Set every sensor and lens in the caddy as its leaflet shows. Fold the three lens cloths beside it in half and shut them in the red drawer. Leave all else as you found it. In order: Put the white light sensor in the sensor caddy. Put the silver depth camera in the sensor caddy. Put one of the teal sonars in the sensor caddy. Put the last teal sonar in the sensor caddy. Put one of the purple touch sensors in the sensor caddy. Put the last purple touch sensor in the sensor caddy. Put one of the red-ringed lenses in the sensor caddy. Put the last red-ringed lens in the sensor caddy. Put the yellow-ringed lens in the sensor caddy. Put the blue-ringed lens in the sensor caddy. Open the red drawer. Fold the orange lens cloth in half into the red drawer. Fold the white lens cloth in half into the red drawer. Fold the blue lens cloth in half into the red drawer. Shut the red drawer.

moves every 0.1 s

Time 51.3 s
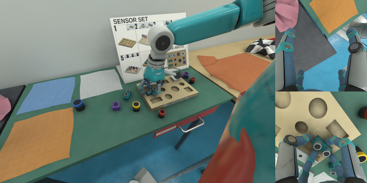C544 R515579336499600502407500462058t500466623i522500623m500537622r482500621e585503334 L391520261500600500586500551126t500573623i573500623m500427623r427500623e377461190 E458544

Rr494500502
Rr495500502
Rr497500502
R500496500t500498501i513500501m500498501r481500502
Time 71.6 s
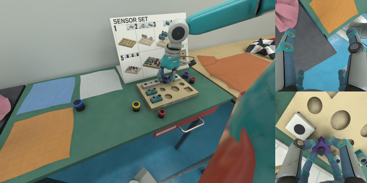C544 R534578356499600501407500462025t500482623i519500623m500520623r481500623e597494333 L391520261500600500586500551126t500573623i573500623m500427623r427500623e377461190 E458544

hold
R501499500
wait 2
Rt500510496i488500495m500487495r512500495
Rt500503499i496500499m500495499r504500499
Rt500499500i501500500m500501500r499500500
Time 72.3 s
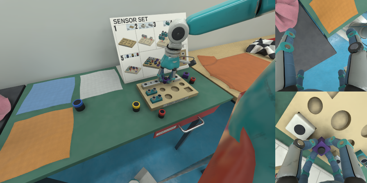C544 R534578357499600501407500462026t500481624i520500623m500521624r480500623e597494333 L391520261500600500586500551126t500573623i573500623m500427623r427500623e377461190 E458544

Rt500498500i502500500m500502500r498500500
Rt500497499i503500499m500503499r497500499
Rt500496499i504500499m500504499r496500499
Rt500496500i504500500r496500500
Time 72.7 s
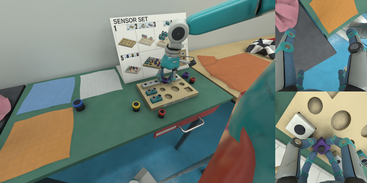C544 R534578357499600501407500462033t500477623i524500623m500524623r477500622e597494333 L391520261500600500586500551126t500573623i573500623m500427623r427500623e377461190 E458544

Ri502500500
hold
hold
R500490499t500496500i504500501m500506501r496500501
R501481499500499500500
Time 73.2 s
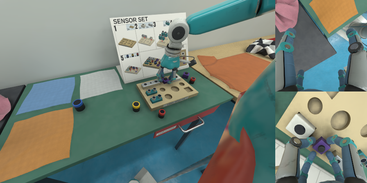C544 R534578356499600501407500462036t500475623i525500623m500525623r475500623e597493333 L391520261500600500586500551126t500573623i573500623m500427623r427500623e377461190 E458544

R505472502500497500500i503500500m500504500r497500500
R510470504500494500500m500501500
R517479508500490500500m500499500
R524491511500486499500
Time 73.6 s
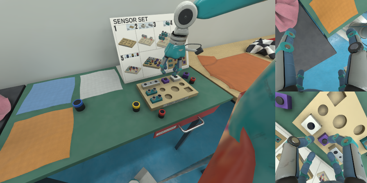C544 R538566358499600501411500454045t500471623i528500623m500529623r471500623e601484333 L391520261500600500586500551126t500573623i573500623m500427623r427500623e377461190 E458544

R527497514500484499500
R527499514500484500500
R527499513500484500500
R527499513500484500500
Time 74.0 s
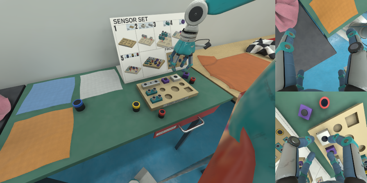C544 R549566364500600501423500437044t500471623i528500623m500529623r471500623e606478331 L391520261500600500586500551126t500573623i573500623m500427623r427500623e377461190 E458544

R527499514500484500500
R527499514500484500500
R527500513500484500500
R526503512501485500500
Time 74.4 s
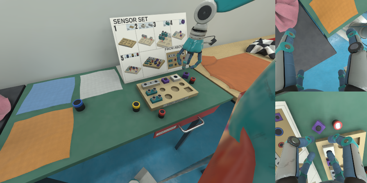C544 R562566371499600500442500418044t500471623i528500623m500529623r471500623e609474330 L391520261500600500586500551126t500573623i573500623m500427623r427500623e377461190 E458544

R517510508501490500500
R507515503500495500500
R502510501
R501502500
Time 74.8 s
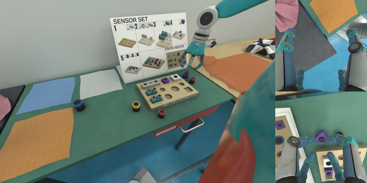C544 R566571373499600501451500413044t500471623i528500623m500529623r471500623e609477329 L391520261500600500586500551126t500573623i573500623m500427623r427500623e377461190 E458544

hold
hold
R500502499
R500505499
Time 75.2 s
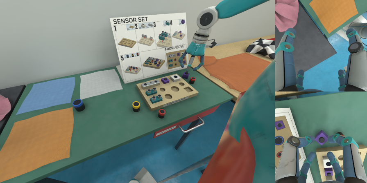C544 R566572373499600501451500413044t500471623i528500623m500529623r471500623e609477329 L391520261500600500586500551126t500573623i573500623m500427623r427500623e377461190 E458544

R500510499
R501514499
R501516499
R501515499500501500500
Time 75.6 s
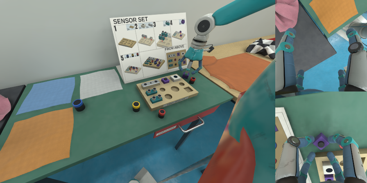C544 R566578373499600501451500413044t500471623i528500623m500529623r471500623e608482329 L391520261500600500586500551126t500573623i573500623m500427623r427500623e377461190 E458544

R500512499
R500507500
R500502500
hold
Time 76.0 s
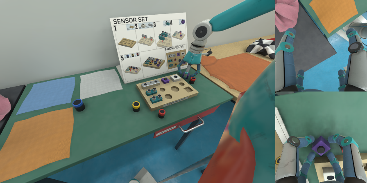C544 R566582373499600501450500413044t500471623i528500623m500529623r471500623e607485329 L391520261500600500586500551126t500573623i573500623m500427623r427500623e377461190 E458544

hold
Rt500506500i496500500m500495500r505500500
hold
Rt500506500i496500500m500494500r505500500
Rt500506500i495500500m500494500r505500500
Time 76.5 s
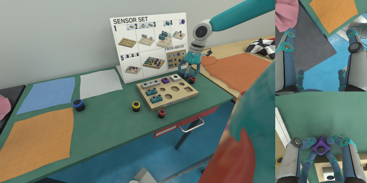C544 R566582373499600501450500413032t500478623i524500623m500523623r476500623e607485329 L391520261500600500586500551126t500573623i573500623m500427623r427500623e377461190 E458544

Rt500505500m500494500r505500500
Rt500506500i495500500m500494500r505500500
Rt500500499i495500500m500499499r505500500
Rt500500499i499500500r503500500
Rt500507497i494500497m500490496r506500497
Rt500512496i488500495m500484494r512500494
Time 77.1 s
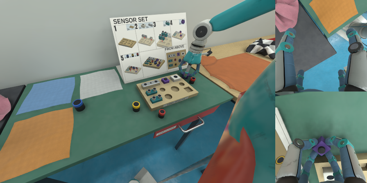C544 R566582373499600501450500413026t500481623i520500623m500520623r481500623e607485329 L391520261500600500586500551126t500573623i573500623m500427623r427500623e377461190 E458544

Rt500514494i483500492m500480491r517500491
Rr516500492
hold
hold
R500493499
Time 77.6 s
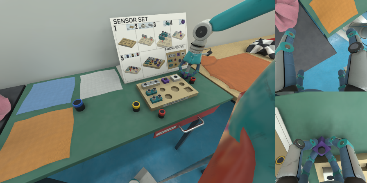C544 R566581373499600501450500413025t500482623i520500623m500520623r481500623e607485329 L391520261500600500586500551126t500573623i573500623m500427623r427500623e377461190 E458544

R500486499e501489502
R501475499e504478502
R500468496500502500500 Le500498500
R498470487499507500500
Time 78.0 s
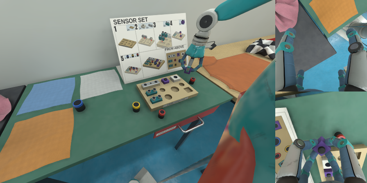C544 R566572371499600501448500415025t500482623i520500623m500520623r481500623e608478329 L391521261500600500586500551126t500573623i573500623m500427623r427500623e377462190 E458544

R496477480500512500500
R495489474500515500500
R494495475500516500500
R494498474499516500500
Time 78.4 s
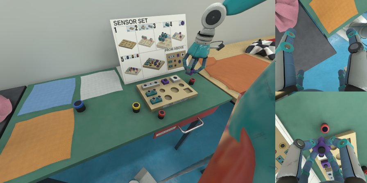C544 R564568361500600501430501428025t500482623i520500623m500520623r481500623e611471328 L391522261500600500586500551126t500573623i573500623m500427623r427500623e377462190 E458544

R494498474499516500500
R494499473500516500500
R494499474500516500500
R494499474500516501500
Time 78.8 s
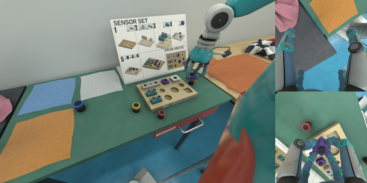C544 R561568350500600501415501447025t500482623i520500623m500520623r481500623e612469327 L391522261500600500586500551126t500573623i573500623m500427623r427500623e377462190 E458544

R494501475500516500500
R495511479499513500500
R497521485499509500500
R499521492500505500500
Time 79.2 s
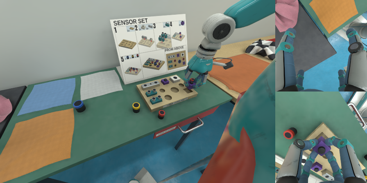C544 R559574342500600501408500462025t500482623i520500623m500520623r481500623e613474326 L391522261500600500586500551126t500573623i573500623m500427623r427500623e377462190 E458544

R500514497
R500507499
hold
hold
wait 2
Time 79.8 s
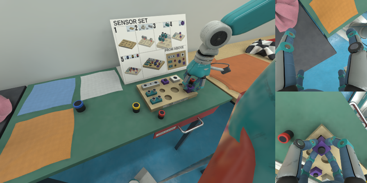C544 R559578342500600501407501462025t500482623i520500623m500520623r481500623e613478326 L391522261500600500586500551126t500573623i573500623m500427623r427500623e377462190 E458544

R500499501
R500501501
R500502501
R500502500
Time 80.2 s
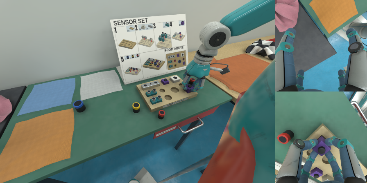C544 R559578342500600501407501463025t500482623i520500623m500520623r481500623e613479326 L391522261500600500586500551126t500573623i573500623m500427623r427500623e377462190 E458544

R500503500
R500503500
R500502500
R501501500
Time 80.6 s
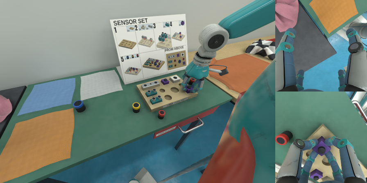C544 R559580342500600501407501463025t500482623i520500623m500520623r481500623e612480326 L391522261500600500586500551126t500573623i573500623m500427623r427500623e377462190 E458544

R501501500
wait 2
Ri484500492m500482492
hold
Rt500509496i487500494m500486494r512500495
Rt500503499i496500499m500495499r504500499
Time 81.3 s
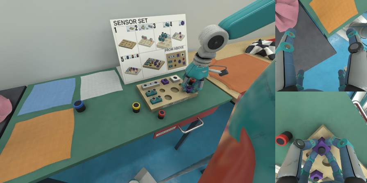C544 R559581342500600501407501463025t500482623i520500623m500520623r481500623e612481326 L391522261500600500586500551126t500573623i573500623m500427623r427500623e377462190 E458544

Rt500499500i501500500m500501500r499500500
Rt500498500i502500500m500502500r498500500
Rt500497499i503500499m500503499r497500499
Rt500496500i504500500m500504500r496500500
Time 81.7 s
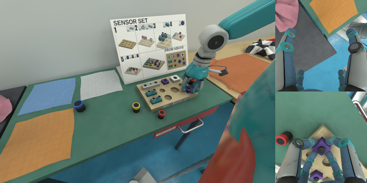C544 R559581342500600501407501462029t500480624i522500623m500522624r479500623e612480326 L391522261500600500586500551126t500573623i573500623m500427623r427500623e377462190 E458544

Rt500494500i506500500m500505500r494500500
Ri503500500r496500500
hold
Rm500500499r499500500
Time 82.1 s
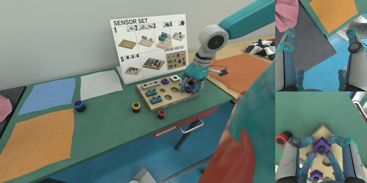C544 R559580342500600501407501462040t500473623i526500623m500527623r474500623e612480326 L391522261500600500586500551126t500573623i573500623m500427623r427500623e377462190 E458544

hold
hold
R500489499t500501499i499500500m500499500
R501480500500501500500
R503474503500505500500t500501500
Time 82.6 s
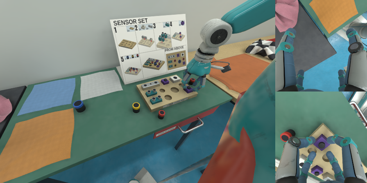C544 R559575343500600501407501464038t500474623i526500623m500526623r474500623e613477326 L391522261500600500586500551126t500573623i573500623m500427623r427500623e377462190 E458544

R505473507500510500500
R508482510500514500500
R509492512500516500500
R510498513500517500500
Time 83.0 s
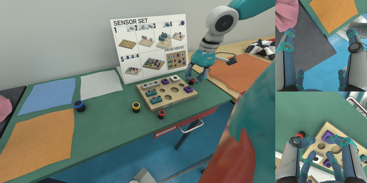C544 R562569347500600501401501484038t500475623i525500623m500525623r474500623e614469325 L391522261500600500586500551126t500573623i573500623m500427623r427500623e377462190 E458544

R510499514500517500500
R509499514500517500500
R509499514500518500500
R509499513500518500500
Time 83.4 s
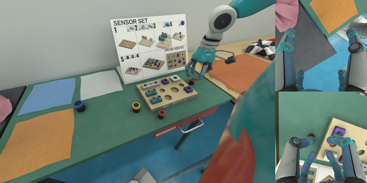C544 R566569354501600501401500511038t500475623i525500623m500525623r474500623e614468325 L391522261500600500586500551126t500573623i573500623m500427623r427500623e377462190 E458544

R509499513500517500500
R510500513501517500500
R509501512501516500500
R507505509500512500500
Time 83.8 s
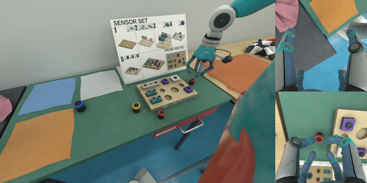C544 R570570359501600502406500535038t500475623i525500623m500525623r474500623e614469325 L391522261500600500586500551126t500573623i573500623m500427623r427500623e377462190 E458544

R504509506500508500500
R502506502
R501501500
hold
hold
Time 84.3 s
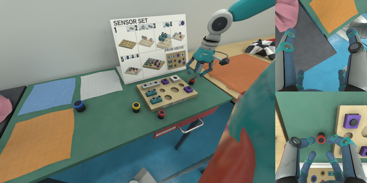C544 R571572360501600501408500539038t500475623i525500623m500525623r474500623e614471325 L391522261500600500586500551126t500573623i573500623m500427623r427500623e377462190 E458544

R500502500
R500505500
R500509500
R501513500500499501500
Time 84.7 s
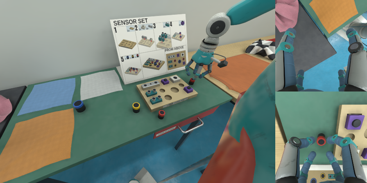C544 R570576360501600501408500539038t500475623i525500623m500525623r474500623e614474325 L391522261500600500586500551126t500573623i573500623m500427623r427500623e377462190 E458544

R500515499
R500515499
R500511500
R500506500
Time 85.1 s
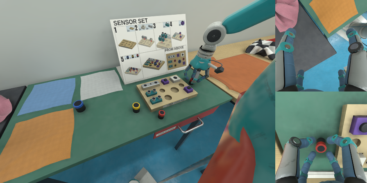C544 R571581360500600501408500539038t500475623i525500623m500525623r474500623e613480325 L391522261500600500586500551126t500573623i573500623m500427623r427500623e377462190 E458544

R500502500
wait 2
Rt500504500i497500500m500496500r504500500
Rt500505500i496500500m500495500
Rt500505500i496500500r504500500
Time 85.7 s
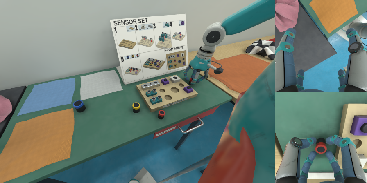C544 R570582360500600501408499539032t500478623i523500623m500523623r476500623e613480325 L391522261500600500586500551126t500573623i573500623m500427623r427500623e377462190 E458544

Rt500505500i496500500m500495500r505500500
Rt500505500i496500500m500495500
Rt500505500i496500500m500495500r505500500
Rt500505500i496500500m500495500r505500500
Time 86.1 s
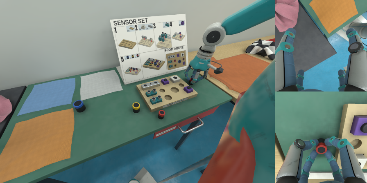C544 R570582360500600501408499539022t500483623i519500623m500518623r481500623e613480325 L391522261500600500586500551126t500573623i573500623m500427623r427500623e377462190 E458544

Rt500500499i496500500m500500499r505500500
Rt500500499i495500500m500500499r505500500
Rt500505498i496500498m500493497r504500498
Rt500510496i490500495m500487495r510500495
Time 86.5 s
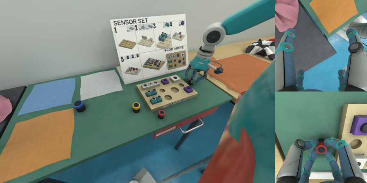C544 R571582360500600501408499539020t500484623i517500623m500517623r484500624e613480325 L391522261500600500586500551126t500573623i573500623m500427623r427500623e377462190 E458544

Rt500514494i484500491m500482492r516500491
Rr516500491
hold
hold
R501494499
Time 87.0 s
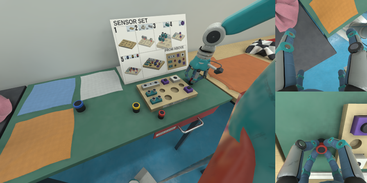C544 R570582360500600501408499539018t500485623i516500623m500517623r485500623e613480325 L391522261500600500586500551126t500573623i573500623m500427623r427500623e377462190 E458544

R501487499
R500477499
R497470498
R489472493
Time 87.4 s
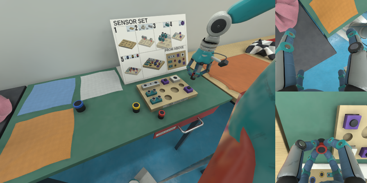C544 R569572360500600502408499539018t500485623i516500623m500517623r485500623e614473325 L391522261500600500586500551126t500573623i573500623m500427623r427500623e377462190 E458544

R479479488
R472488485
R470497484
R475509486
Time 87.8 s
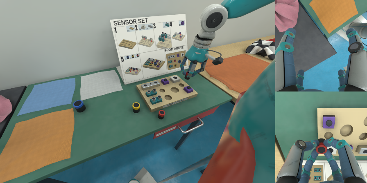C544 R559568354500600501408499538018t500485623i516500623m500517623r485500623e612473327 L391522261500600500586500551126t500573623i573500623m500427623r427500623e377462190 E458544

R482517490
R491517494
R498513498
R501507499
